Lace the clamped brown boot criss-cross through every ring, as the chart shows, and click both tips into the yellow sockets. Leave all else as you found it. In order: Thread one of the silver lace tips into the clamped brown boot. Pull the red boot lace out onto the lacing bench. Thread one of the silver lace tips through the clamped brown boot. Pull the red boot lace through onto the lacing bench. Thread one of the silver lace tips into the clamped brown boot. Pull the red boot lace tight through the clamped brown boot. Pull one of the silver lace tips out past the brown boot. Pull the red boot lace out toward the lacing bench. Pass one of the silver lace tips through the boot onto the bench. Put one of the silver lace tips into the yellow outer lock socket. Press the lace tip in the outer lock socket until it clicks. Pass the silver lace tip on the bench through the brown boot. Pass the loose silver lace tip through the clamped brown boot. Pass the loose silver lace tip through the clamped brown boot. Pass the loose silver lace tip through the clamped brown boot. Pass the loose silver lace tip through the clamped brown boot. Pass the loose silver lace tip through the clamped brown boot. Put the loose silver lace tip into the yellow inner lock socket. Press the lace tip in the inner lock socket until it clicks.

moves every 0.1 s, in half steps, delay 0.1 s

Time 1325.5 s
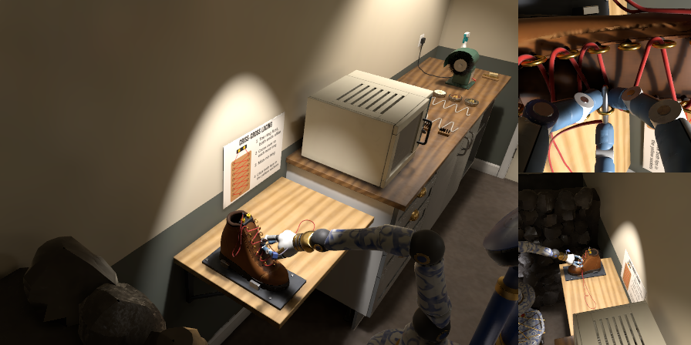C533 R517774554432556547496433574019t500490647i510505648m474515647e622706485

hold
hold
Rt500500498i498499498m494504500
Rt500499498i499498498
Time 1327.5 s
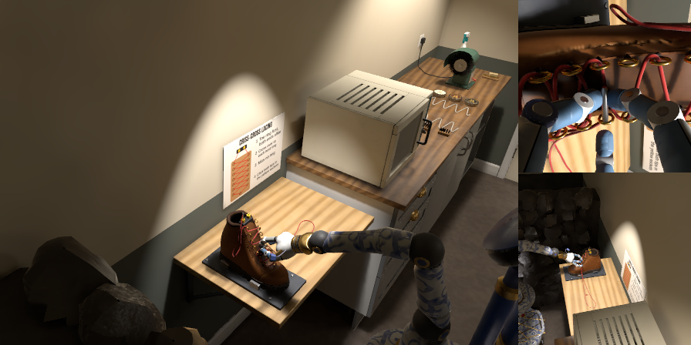C533 R515774551432556547496433574025t500490647i508505648m465520647e621707482

R507490486
R511488485
R509488488
R506492492
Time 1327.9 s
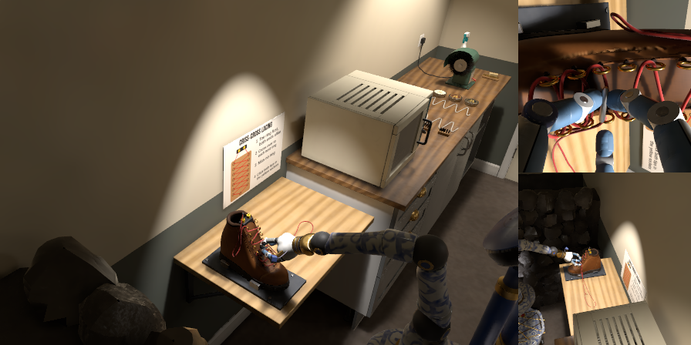C533 R516772548432556547496433575025t500489647i508505647m465520647e623706480

R501498498502502500500
hold
R500500500500500500500
hold
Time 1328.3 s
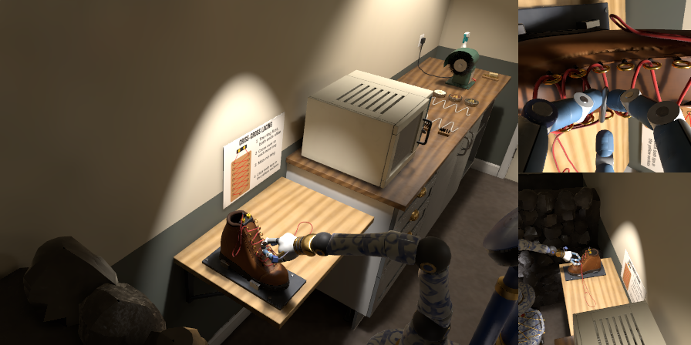C533 R516771547432556548497433574025t500489647i508505647m465520647e624706478

hold
hold
R503496497500494498500
R507492496499488496500
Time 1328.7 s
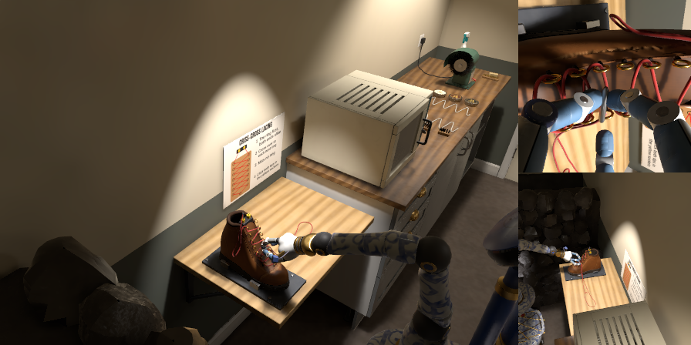C533 R517771547432556547497433574025t500489647i508505647m465520647e624706479

R515488494496480493500
R520482489497470488500
R524478490510462481500
R522484491524458472500
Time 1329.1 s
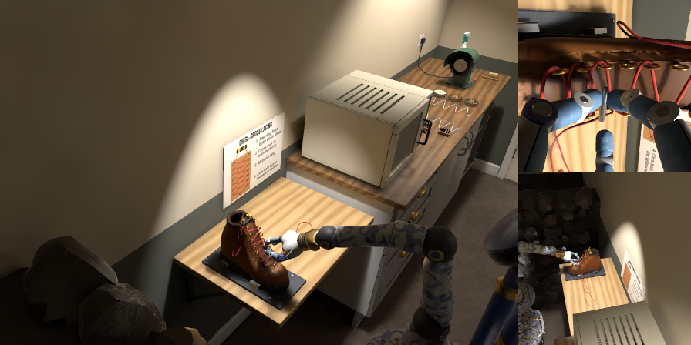C533 R519769545429560537483435574025t500489647i508505647m465520647e632704488

R519494495538452458500
R518498500546446450500
R519500502548442450500
R519502502548438450500
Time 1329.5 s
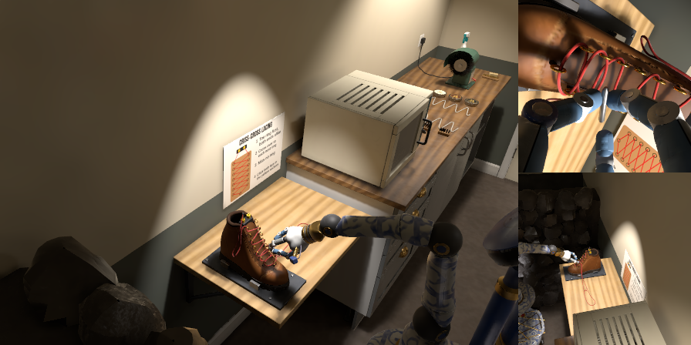C533 R524767544435570530444430544025t500489647i508505647m465520647e635703491

R520502506546436452500
R518502508547434454500
R517502512547434456500
R515504513548432458500
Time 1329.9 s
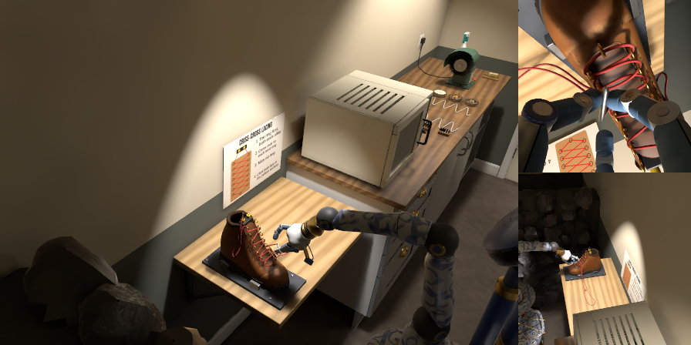C533 R528768545447580529415448489025t500489647i508505647m465520647e633704491

R515504513546430459500
R515504513542430459500
R516504515540432460500
R517504519536434461500
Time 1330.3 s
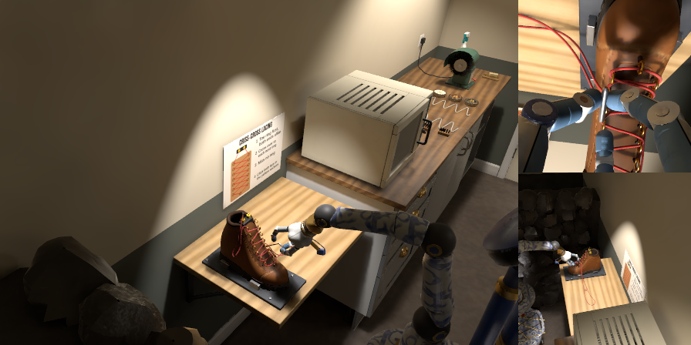C533 R532769548456584532425485436025t500489647i508505647m465520647e631704491

R524508531530440462500
R526512543523444466500
R530512549519446469500
R532512550516450470500e479506507
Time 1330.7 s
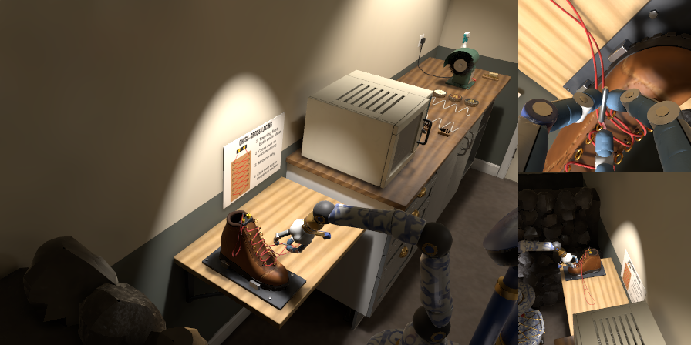C533 R536771554463587534461518410025t500489647i508505647m465520647e628705492

R532512550510458473500
R532514550505468476500
R537514553498482482500
R541516552492492485500
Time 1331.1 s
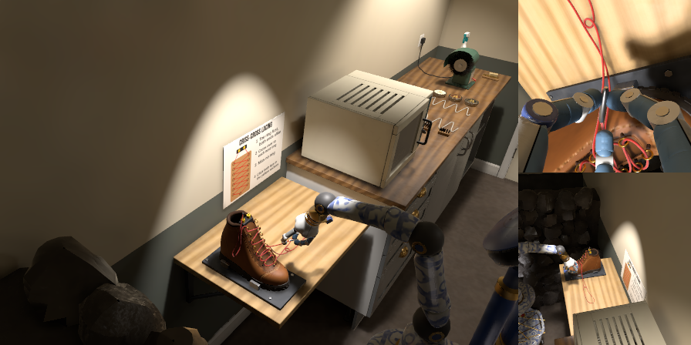C533 R543774564470591530494530405025t500489647i508505647m465520647e624706494

R541516554491496488500
R541518554489498488500
R541520554489498486500
R541522552489498486500
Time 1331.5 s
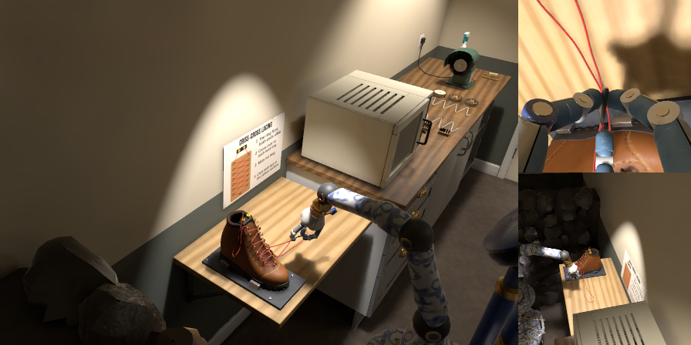C533 R552777575478595523501524403025t500489647i508505647m465520647e618708500

R538526547489498488500
R534530541489500490500
R529534534492500492500
R526536533492500494500
